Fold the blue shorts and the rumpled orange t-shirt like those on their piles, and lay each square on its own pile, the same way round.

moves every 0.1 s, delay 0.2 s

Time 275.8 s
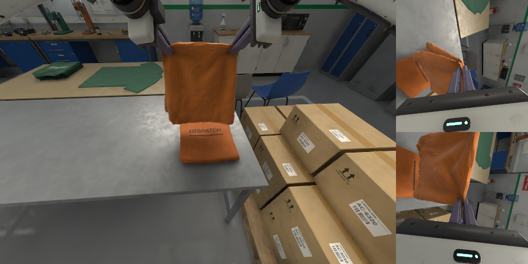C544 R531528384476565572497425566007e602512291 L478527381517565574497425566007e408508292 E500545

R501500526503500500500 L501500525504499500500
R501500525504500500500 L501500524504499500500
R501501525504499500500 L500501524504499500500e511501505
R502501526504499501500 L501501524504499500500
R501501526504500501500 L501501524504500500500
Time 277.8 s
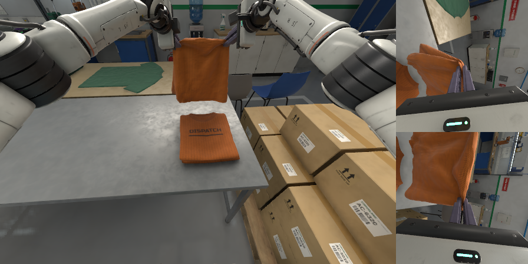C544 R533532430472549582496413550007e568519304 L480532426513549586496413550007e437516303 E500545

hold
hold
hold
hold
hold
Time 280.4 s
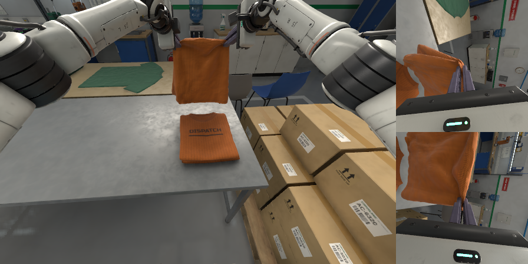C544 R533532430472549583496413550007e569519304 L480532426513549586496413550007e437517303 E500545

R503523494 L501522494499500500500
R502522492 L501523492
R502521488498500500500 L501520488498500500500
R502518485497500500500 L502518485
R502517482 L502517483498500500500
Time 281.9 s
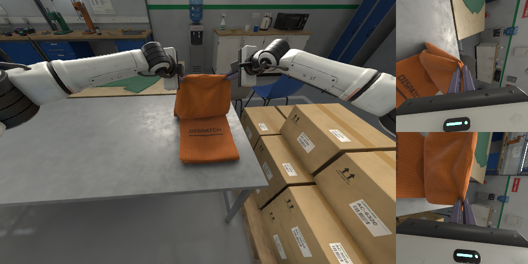C544 R536563409472555579495417556007e601532296 L484563404514555582495418556007e417526300 E500545

R502516482498500500500 L502516482498500500500
R502516481 L502516481498500500500
R502515481498500499500 L502516481498500500500e493502497
R501516481 L501516481498500500500
R501516482498499500500 L501515482498500500500
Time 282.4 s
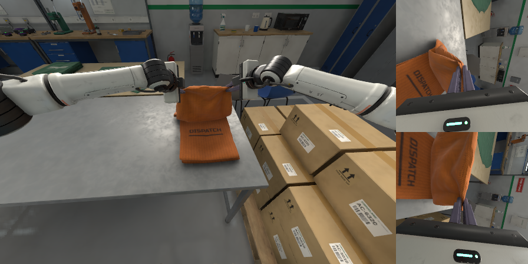C544 R537571400472557577495419558007e607535292 L484571395514558581495419559007e412530299 E500545

R502516482497500500500 L502516482498500499500
R502516482 L502516482498500500500
R502516481498500500500 L501516481498500500500
R501516481 L502516481498500500500
R501516482498500500500 L502516482498500500500
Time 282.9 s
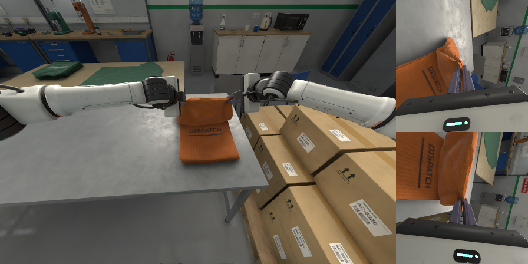C544 R538581388473560575495421561007e613539288 L485580383514561578495421562007e409532297 E500545

R502516482498500500500 L502516482498500500500
R502516482498500500500e508502492 L501517481498500500500
R502517481498500500500 L501516481498500500500
R502516482498500499500 L501516482498500500500
R501517481497500499500 L502516482498500500500
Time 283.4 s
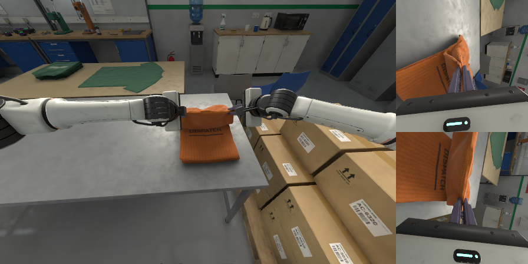C544 R539590378472563573495423564007e617542283 L486590373514563576494424564007e406536296 E500545

R501516481 L502516481498500500500
R501515481498500500500 L501516481498500500500
R502516481498500500500 L501515482498500500500e499505499
R502516482498500500500 L502516481498500500500e501504500
R502517481498500500500 L502516481498500500500
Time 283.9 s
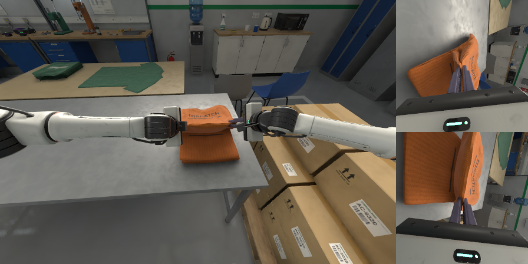C544 R540598368473565571494426567007e620545279 L487598364514566574494426567007e405541295 E500545

R502516481498499500500 L502516481497500500500
R501516481498499500500 L501515481
R501515482498500500500 L502516481498500500500
R502515481498500500500 L502516481498500499500
R502515482498500500500 L502516481498500499500
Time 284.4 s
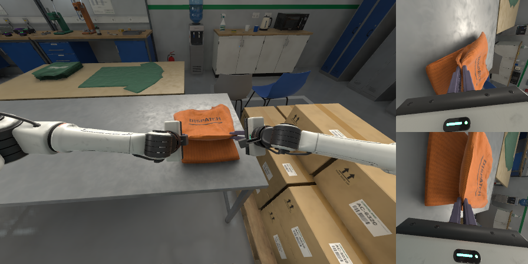C544 R541607358473568568494428569007e624549275 L488606353514568572494428570007e405545295 E500545

R501512485498500500500 L501512485498500500500
R501509489 L501509489
R500505494499500500500
hold
L500500500
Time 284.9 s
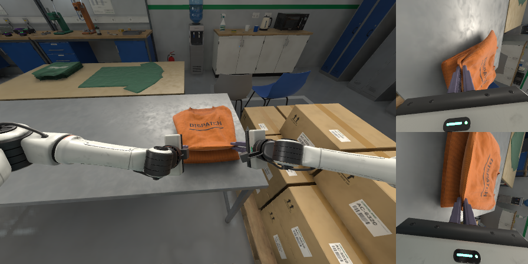C544 R542615349473570566494430571007e626551271 L489615343515571569494431572007e406550294 E500545

hold
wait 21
R500500498 L500501498
R501501496 L500501495
R501502493499500500500 L501502493499500500500
R501502491498500499500 L501502492498500500500
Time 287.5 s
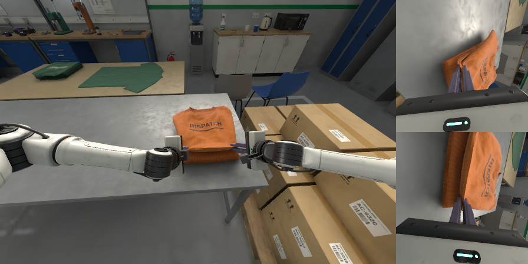C544 R542615348473570566494431572007e626551271 L489615343515571569494431572007e406550294 E500545

R501501491498500499500e501496500 L501502491
R501501491e502497498 L501502491499500500500
R500501492499500500500e502498498 L501501493499500500500
R500502494 L501501495499500500500
R500501498499500500500
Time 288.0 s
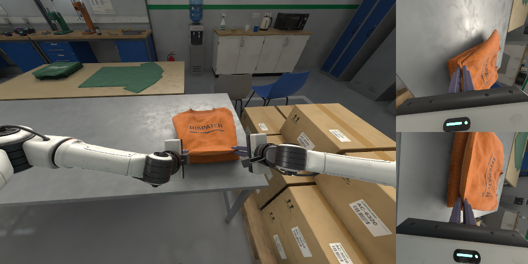C544 R542616344474572564493432573007e627551270 L489616339515572568494432573007e406551294 E500545

L500500499
hold
hold
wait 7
R500500499500500500513 L500500500499500500513
R500499499500500500521 L500499500499500500521
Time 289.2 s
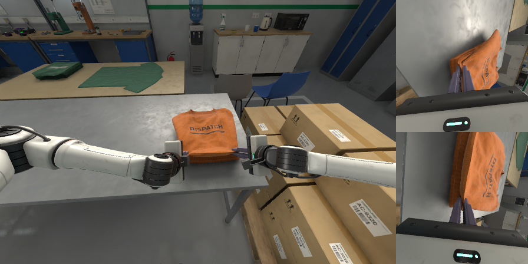C544 R542616342474573564493433574007e627550269 L489616337515572567494433574007e406551294 E500545

hold
R500499499499500500519 L500499499500500500519
R501499498 L500499498
R501499496 L500499497499500500500
R501499492499500500500 L501499492
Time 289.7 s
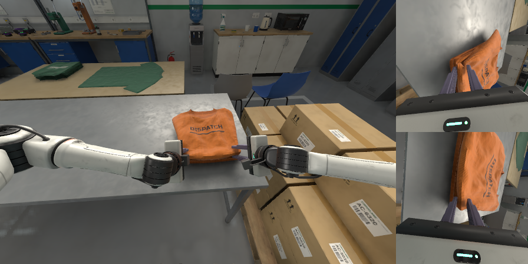C544 R542616342474573563493433574030e627550269 L489616337515573567494433574030e406551294 E500545

R501499487498500500500 L501499487498500500500
R501499485497500500500 L501499484497500499500
R501499484496500500500 L501498484496499499500e501497501
R501498484496500499500 L502498484496500500500e501496502
R502497484495500499503 L502497485496500500503e502496502
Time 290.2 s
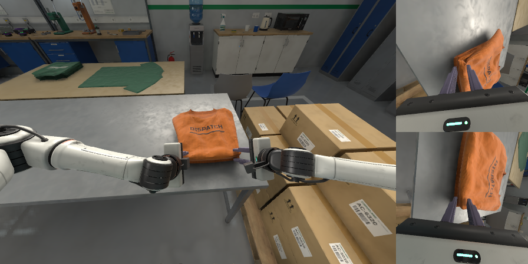C544 R543615336474575561493436576030e628549267 L490615332515575564493436576030e406551294 E500545

R501495487494500500500 L501495487495500500500
R501493490494500500506 L501493490494500500506
R501489492494500499500 L501489492493500499500
R501485493493500499504 L501484493493500499504
R500480496493500500500 L500481495493500500500
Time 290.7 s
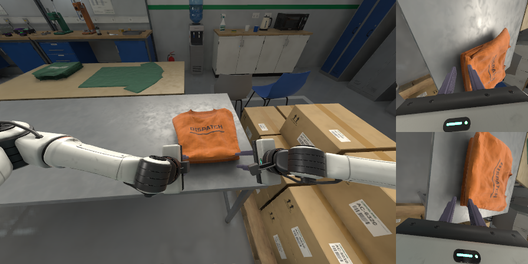C544 R543613329474580554493443582036e630546266 L491613324515580557493443582036e406548295 E500545

R500480497493500499500 L500480498493500500500
R500487499 L500487499
hold
hold
R500500500
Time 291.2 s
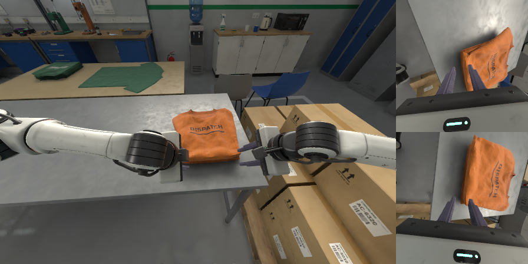C544 R544604326476586544492453588040e629541268 L491604322516586548492453588040e405542295 E500545

R500500500500500501503 L500500501499499499503
R500499502498503501500 L499499502498497499500
R500498505497506501506 L497498504497494498508
R500496509495510502500 L495497507496490497500
R502496511494513503505 L494496510495487497506
R502496511493514503500 L494496510494486496500
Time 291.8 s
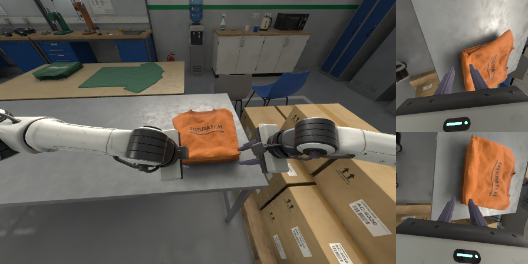C544 R544604327476587543497455589046e629541269 L490603323516587546487456589048e405542295 E500545

R501495511493514503504 L495495510494486496505
R501495511493514502500e490494514 L493495510493486496500
R501495512494514502504 L494495510494486496505
R501495512494514503500 L494495510494486496500
R502495511493514503504 L494496509494486496506
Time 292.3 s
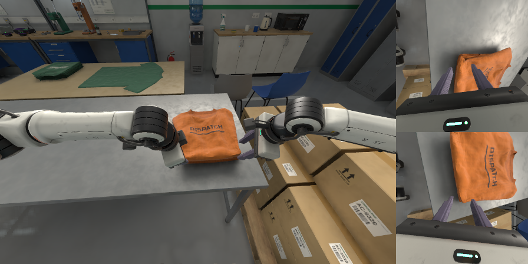C544 R544601333481591537520466592055e624539276 L487601328511591540464466587059e405541295 E500545

R501495511493514503500 L493496510494486496500
R501495511494514503505 L493496510494486496505
R501496511494514503500 L494495510494486496500
R501495512493514503504 L495495510494486496505
R502495512493514503500 L494495510494486496500
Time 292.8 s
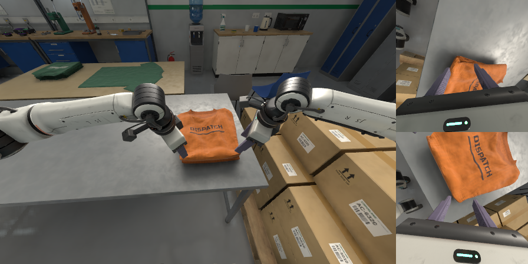C544 R545598340486595529549482585068e619538282 L483598334509595531437482575075e405541295 E500545

R501495511494514503504 L493495510494486496506
R501495511494514502500 L494495510494486496500
R501495512493514502505 L494496510494487496505e501495501
R501496511493514503500 L494496510494487496500
R501495511494514503504 L493495510494486496505
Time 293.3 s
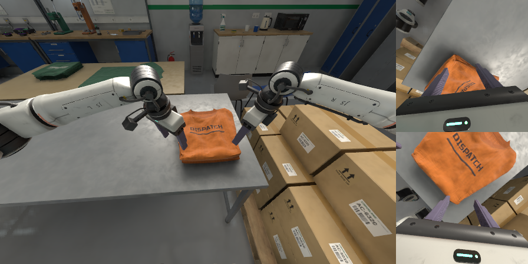C544 R546596346487597520571495570076e613537287 L480596339510597521418496556086e405541295 E500545

R501495512494514503500 L494495510494486496500
R501495512493514503504 L494495510494486496506
R502495511493514503500 L493496510494486497500
R501495511494513502504 L494496510494486497505
R501495511494513502500 L494495510494486496500
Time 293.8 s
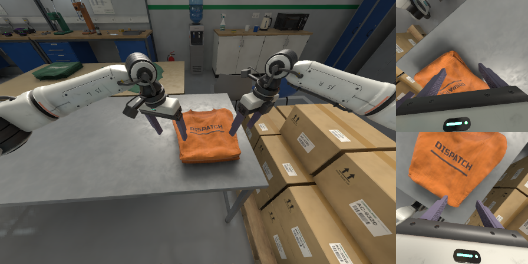C544 R546593353485598510587508548089e607536292 L476593345513598512406508533102e406539296 E500545

R501495512494514503505 L494495510494486496506
R501496512494514503500 L494495510494486496500
R501496511494514503500 L494495510495487496500
R501496508495511502500 L495496508496489497500
R501497506496508501500 L496498505497492498500
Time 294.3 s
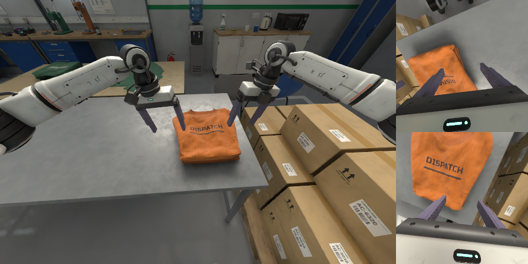C544 R547590358482598502595517525098e601535296 L473591350517598505402517507113e408539297 E500545

L498499503498496499500
R500500501500501500503 L499500501499499500503
hold
hold
hold
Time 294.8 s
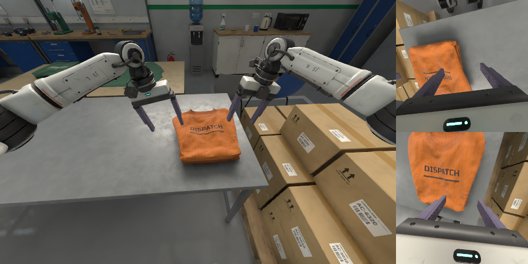C544 R547589362479598498597521509098e597534298 L471589353521598501403521491113e408539297 E500545

hold
hold
hold
B504500500
B514500500
B529500500
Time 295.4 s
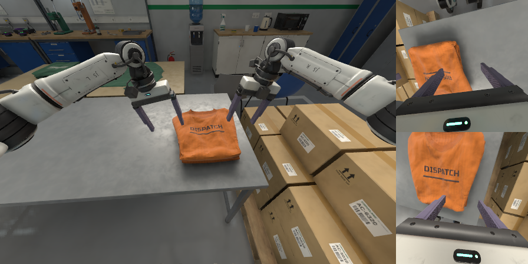C544 R547589362479598498597521509101e597534298 L471589353521598501403521491116e408539297 E500545

B543500500
B552500500
B556500500
B555500500
B550500500
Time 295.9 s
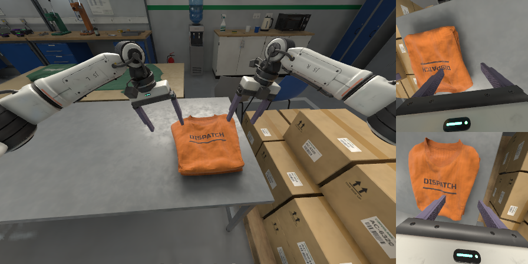C544 R547589362479598498597521509101e597534298 L471589353521598502403521491116e408539297 E500545

B540500500
B527500500
B512500500
hold
hold
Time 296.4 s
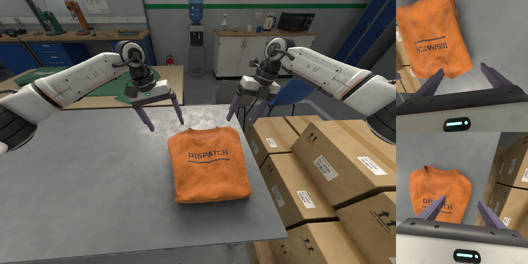C544 R547589362479598498597521509101e597534297 L471589353521598501403521491116e408538296 E500545

hold
hold
hold
hold
L501508501500500500497
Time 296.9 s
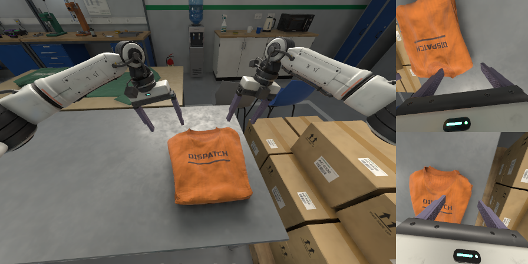C544 R547589362479598498597521509101e597534298 L471589353521598501403521491116e408539297 E500545

L501518503500500501494
L502528504
L503534506500500501491
L503538506500500502500
L503536506501500502500
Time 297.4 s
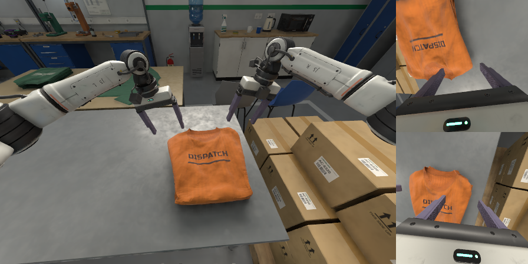C544 R547589362479598498597521509101e597534298 L471595354520598501402520491111e409542297 E500545

L503529505501500501500
L501521503
L500511502
L500503500500500500497
L501499500500500500497
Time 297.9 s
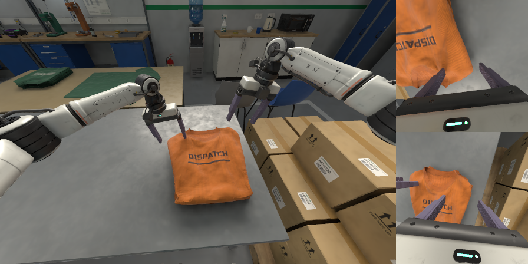C544 R547589362479598498597521509101e597534298 L473613357518598501402518491107e413549298 E500545

L501499500500500500497
L500500501500500500497
hold
L500500500
hold
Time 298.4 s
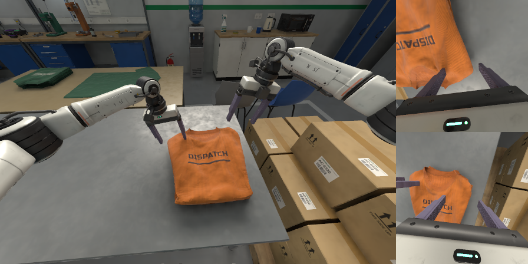C544 R547589362479598498597521509101e597534298 L473615357518598501402518491104e413549298 E500545

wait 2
L500502500
L500504500
L500505500
L500505500
L500505500501500501500
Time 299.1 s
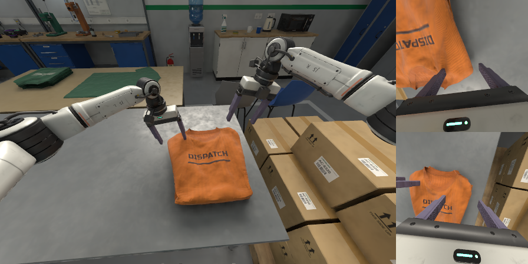C544 R547589362479598498597521509101e597534298 L473616357518598501402518491104e414549298 E500545

L500505500
L500505499
L500505499
L499505500
L499505500
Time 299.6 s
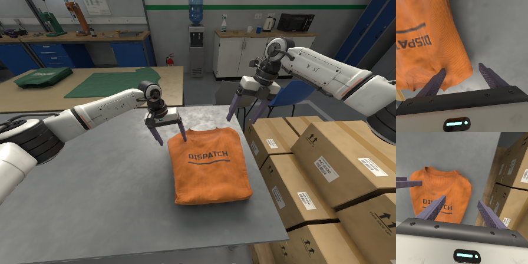C544 R547589362479598498597521509101e597534298 L473618357517599502402517492104e414551298 E500545

L500504500
hold
hold
hold
hold
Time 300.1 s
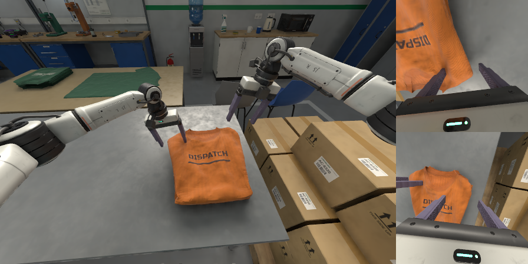C544 R547589362479598498597521509101e597534298 L473620357517598502402517492104e414551298 E500545

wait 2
L501501500500500500495
L503501500500500500489
L504501501
L504500501500500501487
L502501501
L502501500500500501494
L503501500500500500500
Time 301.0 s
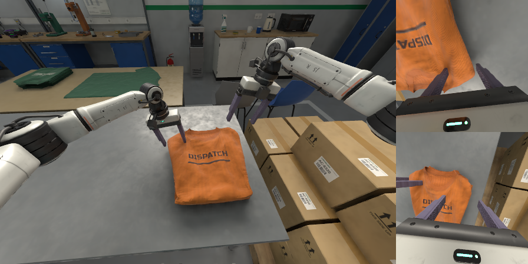C544 R547589362479598498597521509101e597534298 L474620357518598502402518492087e415551298 E500545

L503502501499500500493
L503501500499500501500
L503501500500500502494
L503501500500500502500
L502501500500500502494
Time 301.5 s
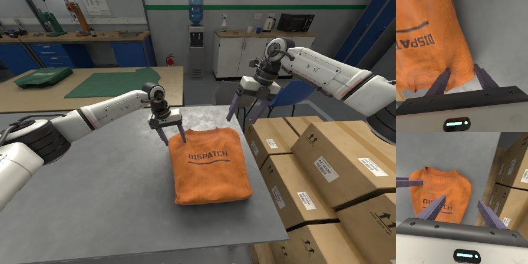C544 R547589362479598498597521509101e597534298 L476620357518598501402518491075e416551299 E500545

L503501500500500502500
L503501500500500503494
L504501500500500503500
L503501501500500503494
L503500501
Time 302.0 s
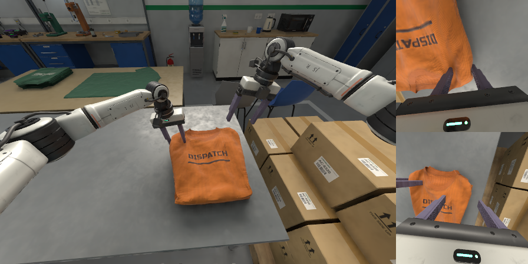C544 R547589362479598498597521509101e597534298 L478619357514599501401515492057e419551300 E500545

L503501500499500502495
L503501500499500503500
L503501500500500503493
L504501500500500503500
L503501500500500503495
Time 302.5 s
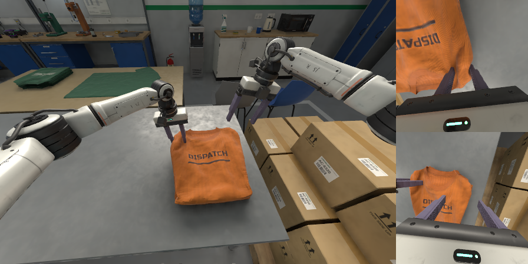C544 R547589362479598498597521509101e597534298 L480619357511599500401511491046e423550301 E500545

L504501500500500503500
L503501500500500503500
hold
hold
hold
